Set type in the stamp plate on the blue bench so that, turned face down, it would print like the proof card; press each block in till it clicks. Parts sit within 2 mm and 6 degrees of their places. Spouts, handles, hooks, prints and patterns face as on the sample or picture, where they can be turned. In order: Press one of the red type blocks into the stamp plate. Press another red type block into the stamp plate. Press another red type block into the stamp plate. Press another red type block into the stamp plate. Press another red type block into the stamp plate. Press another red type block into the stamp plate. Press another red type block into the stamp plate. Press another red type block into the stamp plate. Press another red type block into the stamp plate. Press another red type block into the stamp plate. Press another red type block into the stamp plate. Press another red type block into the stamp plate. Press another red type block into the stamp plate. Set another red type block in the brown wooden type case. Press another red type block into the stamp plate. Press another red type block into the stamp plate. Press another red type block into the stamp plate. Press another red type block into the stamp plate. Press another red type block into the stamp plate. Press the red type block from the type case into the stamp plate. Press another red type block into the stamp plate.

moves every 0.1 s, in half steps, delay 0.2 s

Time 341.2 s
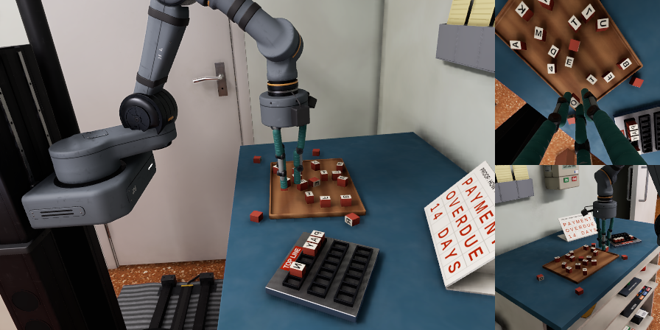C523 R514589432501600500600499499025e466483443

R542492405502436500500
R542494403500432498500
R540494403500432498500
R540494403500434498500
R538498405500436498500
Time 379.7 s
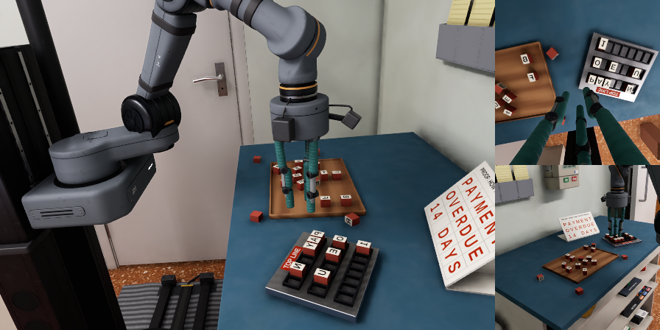C523 R518586402501600500553499416033e471487426

R494500606502422502500
R494500606502422500500
R494500606502424500500
R492500608502424500500
R492500608500424500500
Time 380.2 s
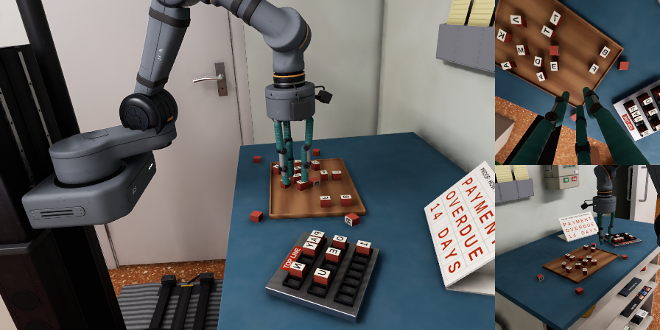C523 R516586432500600500597500474034e466484442

R490498608500424500500
R488498608502426500500
R488500608502428500500
R490506596502442500500
R493514582502460500500
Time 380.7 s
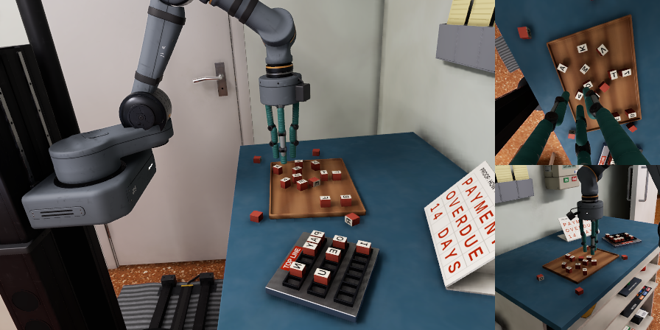C523 R514585461500600499590500545033e463483456

R495522554502480500500
R498526526502492500500
R500516508
R500506500
hold
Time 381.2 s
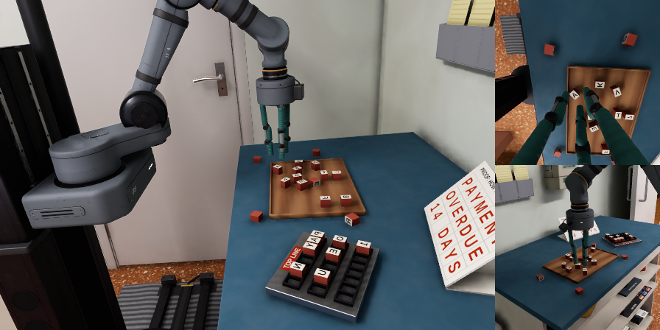C523 R512590477500600500574500567033e464485465

hold
R502512498
R502524498
R500530498
R500532498
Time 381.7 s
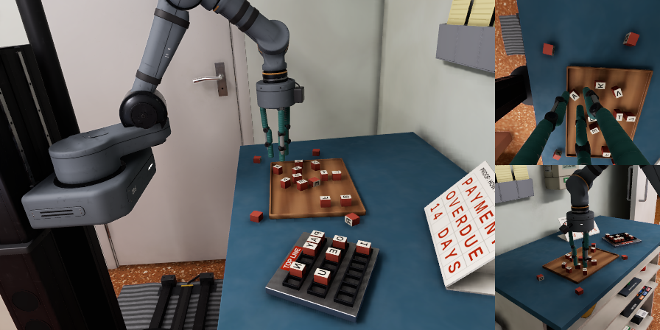C523 R512592477500600500574500567034e465485465

R500526500
R500518500
hold
R500502500
hold
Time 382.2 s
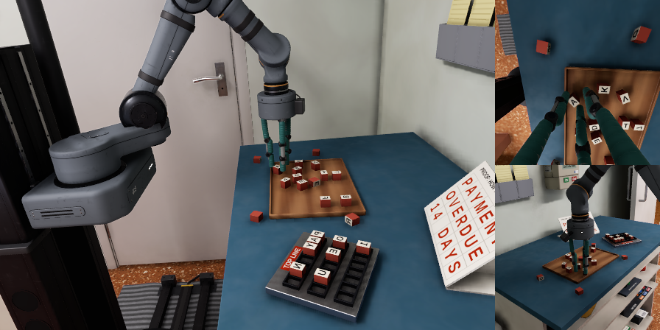C523 R512599477500600500574500567034e468487466

hold
R500502500500500500466
hold
R500502500
hold
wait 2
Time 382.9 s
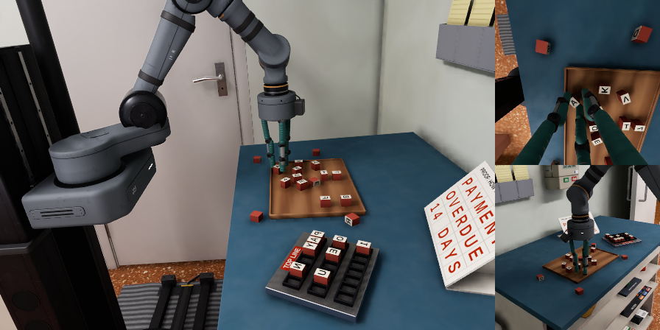C523 R512599477500600500574500567027e468487466

hold
hold
R500486500
R500468498
R502454490e476488496
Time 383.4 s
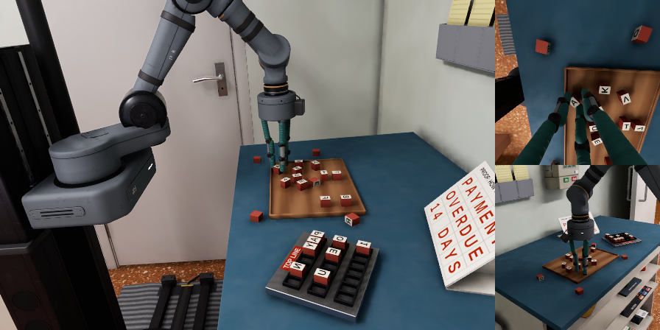C523 R512599477500600500574500567025e468488466

R504448478500498502500
R509456450500496502500
R515470418500494500500
R520486394500492500500
R520494382500490500500
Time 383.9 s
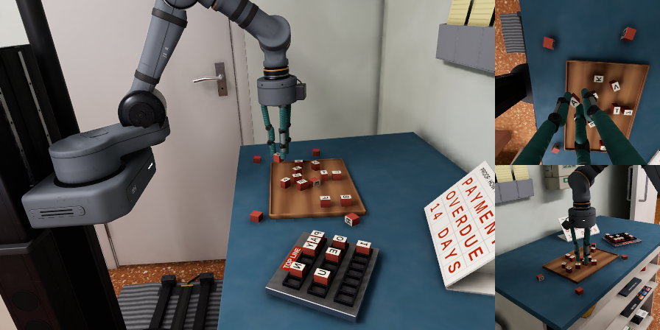C523 R513588472500600500573500568025e463484462

R520498378500490500500
R522496378498490500500
R522496378498488500500
R522496378498488500500
R522498378500490500500
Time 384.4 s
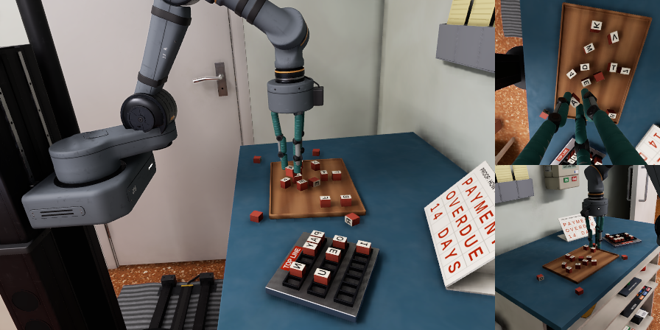C523 R519586440500600501567499574025e467483445

R522498378500490500500
R522496378498490498500
R522496378498488498500
R522496378500488498500
R522498378500490500500
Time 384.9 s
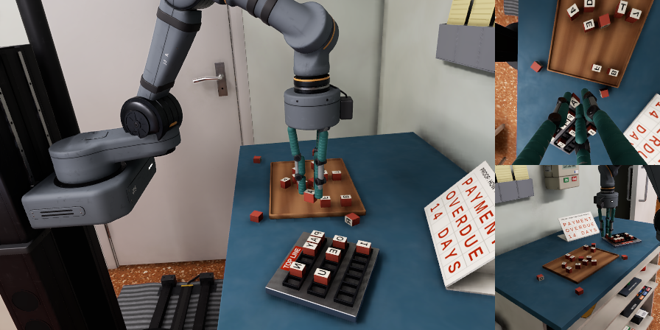C523 R525585406500600500559500581025e475486425

R522498378498490500500
R522502386498490498500
R518514408
R511528432500496498500
R507534462
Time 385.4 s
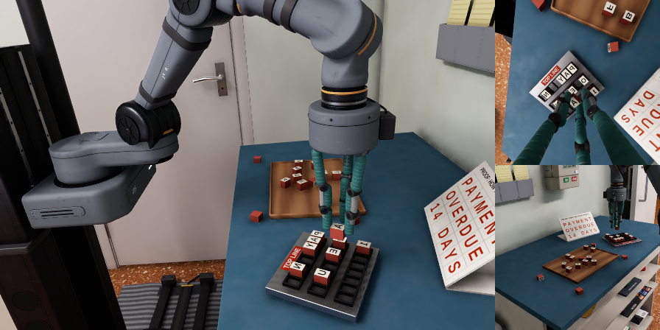C523 R531584373499600500550500587025e483494402

R504530486
R502518498
hold
hold
hold
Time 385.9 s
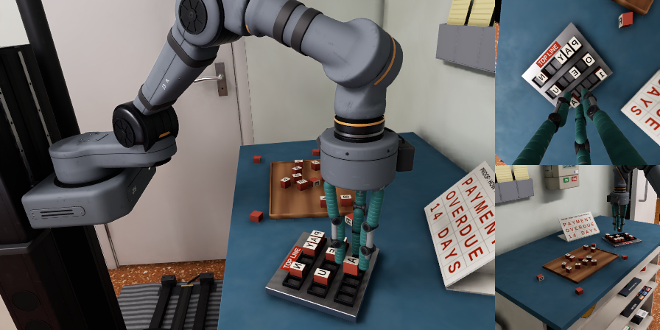C523 R532591363500600500549500587025e486500394

R500506502
R502512502
R502518500
R500518500
R498516500
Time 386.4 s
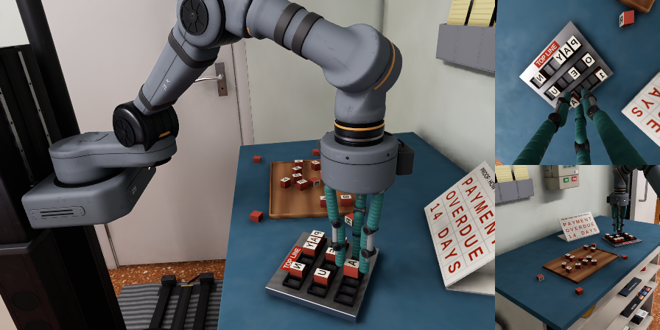C523 R533593364500600500548500587025e486501394

R500512500
R500506500
hold
hold
hold
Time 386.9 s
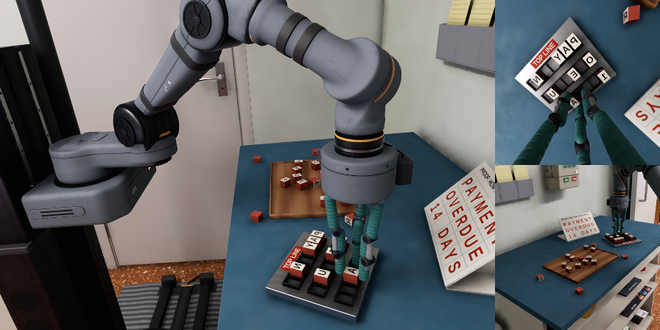C523 R533596364500600500549500587025e487502394

R500500500
R500502500
R500510500
R500518500
R500524500
R500528500
R498528500
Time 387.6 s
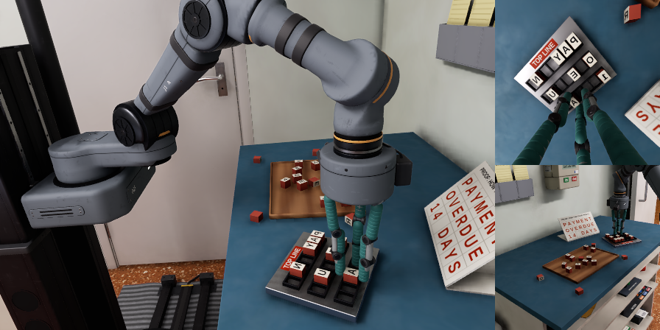C523 R533597364500600500549500587025e487502394

hold
hold
R498518500
R498508500
R498500500
R498496500
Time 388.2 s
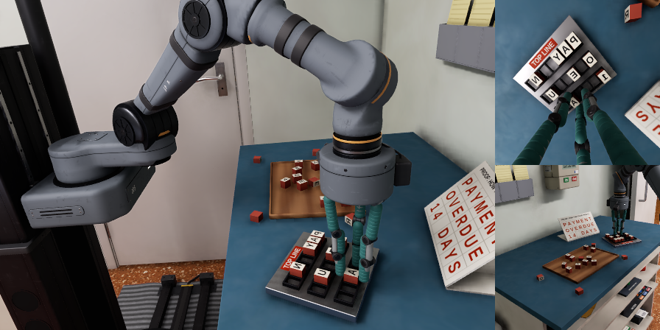C523 R533597364500600499548500587025e487502394

hold
hold
hold
hold
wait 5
R498496500500500500510
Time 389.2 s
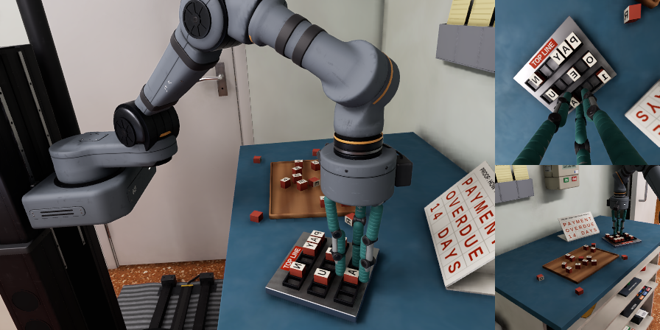C523 R533597364500600500548500587025e487502394

R498496500500500500508
hold
hold
hold
R500492500
R500476500
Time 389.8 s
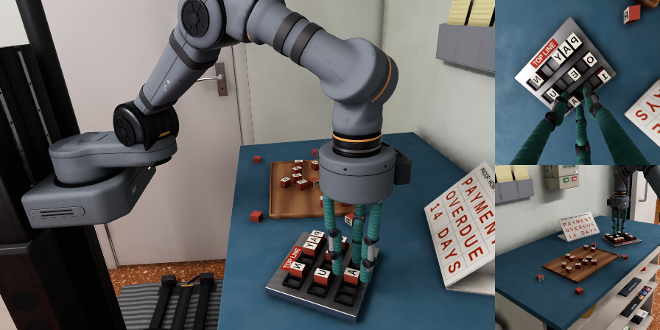C523 R532596363501600500548500587034e486501394

R500464508500498502500
R500454522502494502500
R497460548504488502500
R495474578508480504500
R494488604512472506500
